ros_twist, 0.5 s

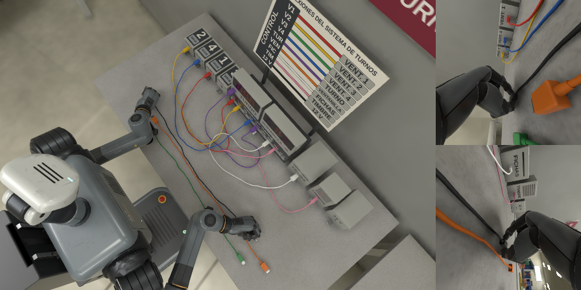R 396 -331 838, 2 -71 -71, 95 -21 23, 8, tips 16 28 123, 25 62 124, 6 44 74, -13 40 66. L 399 415 837, 1 71 -71, -93 -25 -26, 3, tips 16 -32 122, 25 -60 124, 6 -43 74, -13 -40 66. Base. Camera 289 -247 1982, 18 24 -95, 80 -60 0

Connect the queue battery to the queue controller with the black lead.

right_twist: {linear: {x: 0.000, y: -0.001, z: -0.006}, angular: {x: 0.00, y: 0.00, z: 0.00}}
right_gripper: {position: 0.000}
right_thumb: {thumb_x: 0.001, thumb_y: 0.016, thumb_z: -0.003}
right_index: {index_x: -0.001, index_y: -0.017, index_z: -0.005}
right_middle: {middle_x: 0.000, middle_y: 0.001, middle_z: -0.008}
right_ring: {ring_x: 0.000, ring_y: -0.001, ring_z: -0.007}
left_twist: {linear: {x: -0.001, y: -0.001, z: -0.005}, angular: {x: -0.01, y: 0.01, z: 0.00}}
left_gripper: {position: 0.012}
left_thumb: {thumb_x: 0.003, thumb_y: 0.012, thumb_z: 0.003}
left_index: {index_x: 0.000, index_y: -0.007, index_z: 0.003}
left_middle: {middle_x: 0.000, middle_y: 0.000, middle_z: 0.002}
left_ring: {ring_x: 0.000, ring_y: 0.000, ring_z: 0.002}
cmd_vel: {linear: {x: 0.000, y: 0.000}, angular: {z: 0.000}}
